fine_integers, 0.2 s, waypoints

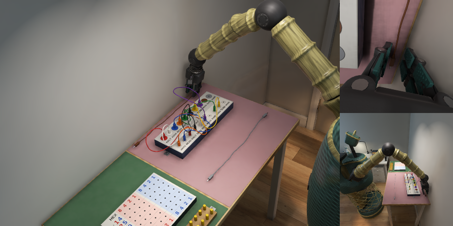R 854 -497 38, 20 -11 -97, 94 -25 22, 30. Base. Camera 189 974 1270, 37 -67 -65, -90 -42 -9
85358,-49663,3838,23288,17789,1327,2999,0,0,0

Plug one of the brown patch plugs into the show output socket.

85276,-49596,3144,23179,17947,1349,1799,1,0,3
